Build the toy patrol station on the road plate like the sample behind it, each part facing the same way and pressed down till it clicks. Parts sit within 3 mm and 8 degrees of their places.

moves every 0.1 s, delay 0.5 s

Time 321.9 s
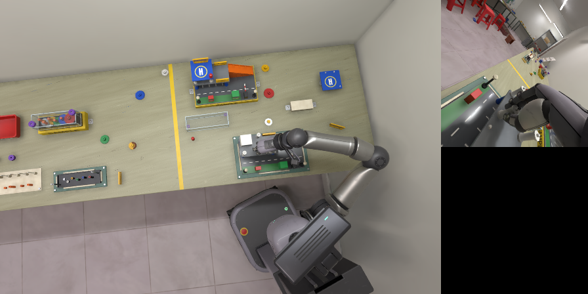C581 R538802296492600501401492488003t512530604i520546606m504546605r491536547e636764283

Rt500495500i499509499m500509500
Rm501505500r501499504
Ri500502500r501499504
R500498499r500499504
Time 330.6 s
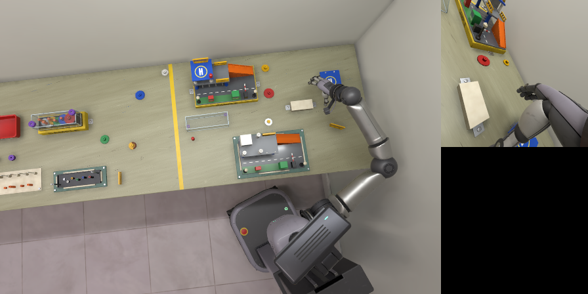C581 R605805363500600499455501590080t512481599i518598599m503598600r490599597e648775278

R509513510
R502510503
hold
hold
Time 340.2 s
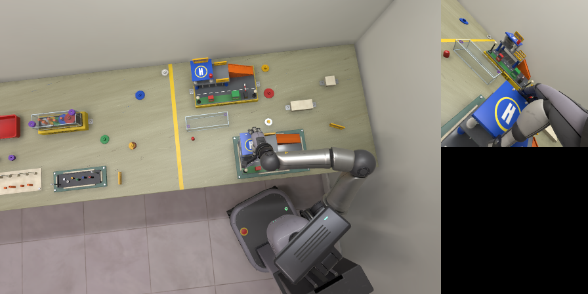C581 R528797304489599501488497599080t514486601i518592603m503580605r489583602e611741276

hold
hold
R499500499t498503501i499496502m500498501r501499500
Rt499502500i499497501m500499500
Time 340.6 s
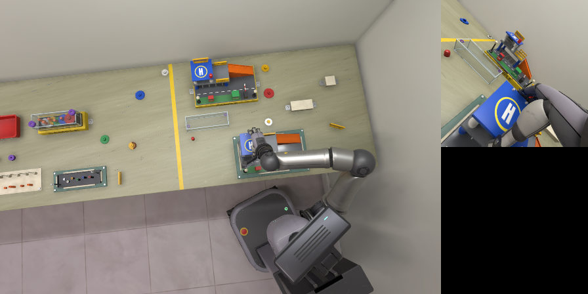C581 R528799304488599501488497599080t514486601i518592603m503580605r489583602e611741276

R500499499t500501500i500499500r500499500
Rt500500499i500501500m500501500r499501500
Rt500498499i500502499m500502500r499502500
Rt500497499i500504498m500504500r500504500
Rt499496499i500505497m500505500r500505500
R499500499t499492495i500512492m500516495r500514494
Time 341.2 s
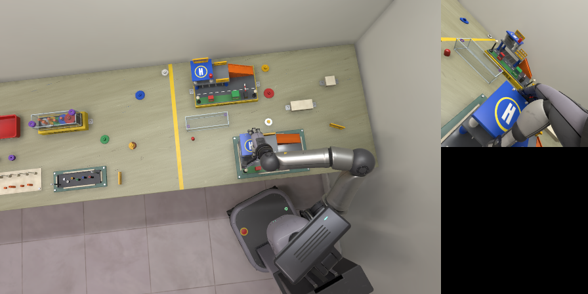C581 R528799304488599501488497599080t513485601i517592603m503580605r490583602e611742277

Ri500512491m500516494
Rt499498498i500507495r501510495
Rt500503501i500498499
R500498499i500496502
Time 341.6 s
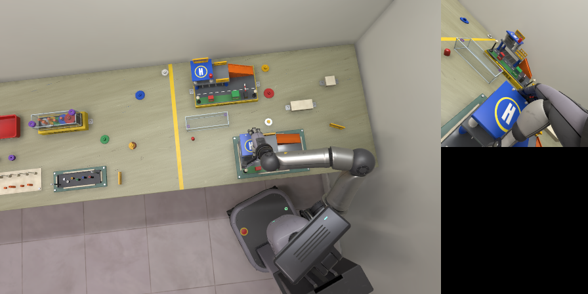C581 R528799304488599501488497599080t514482599i518594602m503583605r489586602e611742277

R500490499
R499482501
R497479508500500498500
R496481517500500495500
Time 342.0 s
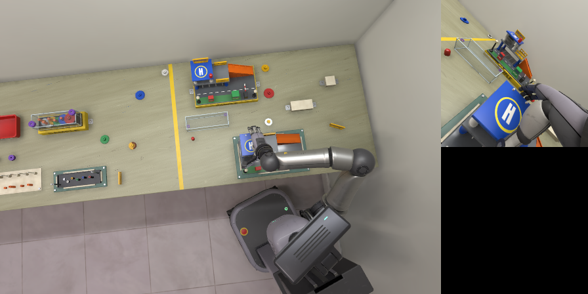C581 R528799303488599501488497599080t512477596i517602596m503599599r490600597e611742277

R494488526499500493500
R493496531499500492500
R494505527499500493500e482506510
R496511520500500495500e487507510
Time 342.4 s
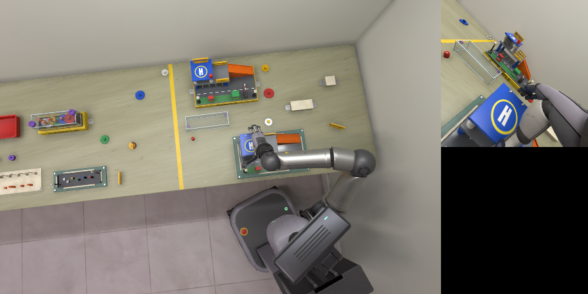C581 R528795304488599501488497599080t513479597i517599598m503600599r490600596e611741276

R498514511500500497500
R499514505
R499512502
R499511501t502500500
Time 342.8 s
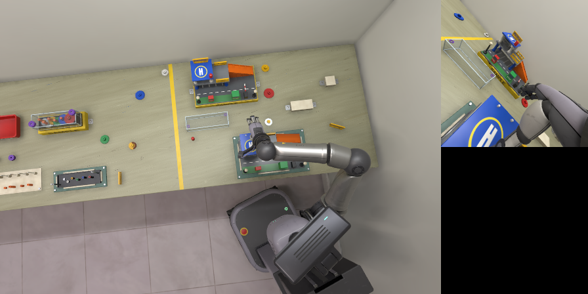C581 R527792313496600500488500599080t513479597i517599598m503600599r490600596e607741277

R500512501t502501501
R500513501
R499513501t502502501
Rt500503502
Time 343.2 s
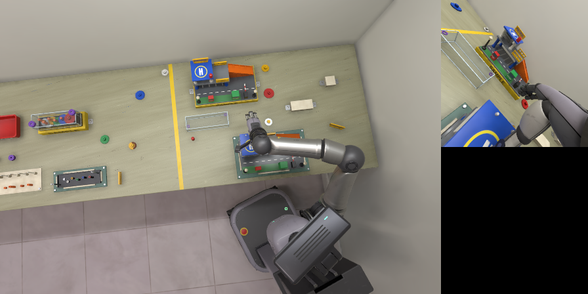C581 R526797317500600499488501599080t513478597i517599598m503600599r490600596e604743280

R499512500t500504502
hold
Rt499505502
hold
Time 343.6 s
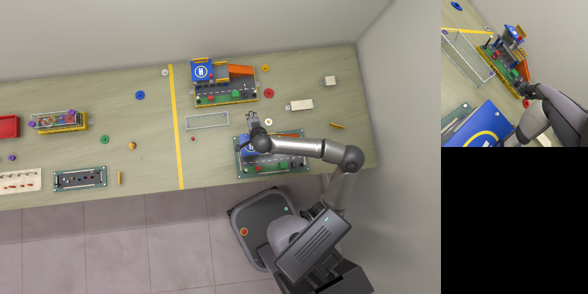C581 R526797318500600497488503599080t514477597i517599598m503600599r490600596e604744281

R499513500t500506502
R499514500
R499515501t501506503
R499515501t501506503
Rt501506503
R499515500
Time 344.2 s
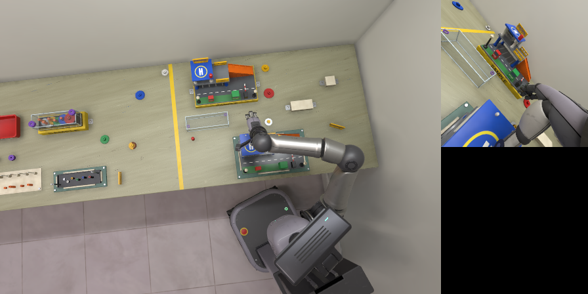C581 R526797318499600496488504599080t514477596i517599598m503600599r490600596e603744281

hold
Rt502507503
Rt503507503
R499513500t504506503
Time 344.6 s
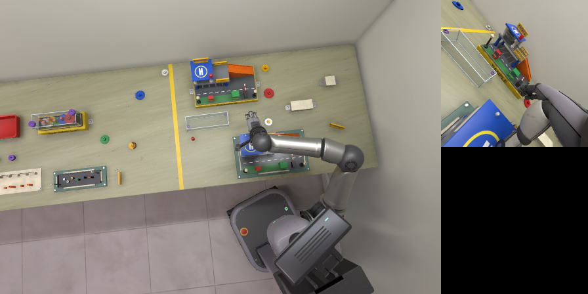C581 R526798318499600495488505599080t514477596i517599598m503600599r490600596e603744281

R499507499
R499499498t504507503
R499489498
R499481499t503506503e501494494
R499474499e501494494
R499473499t498498500e501495495
R499480499t495496499
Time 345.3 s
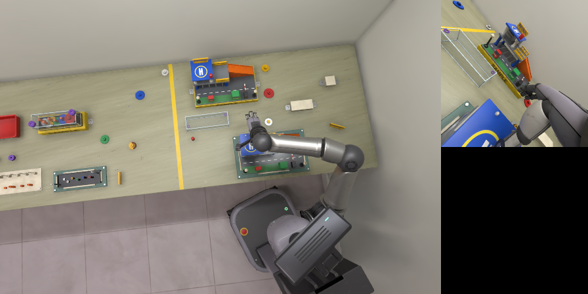C581 R526797317500600495487505599080t515478597i517599598m503600599r490600596e603744281

hold
hold
hold
hold
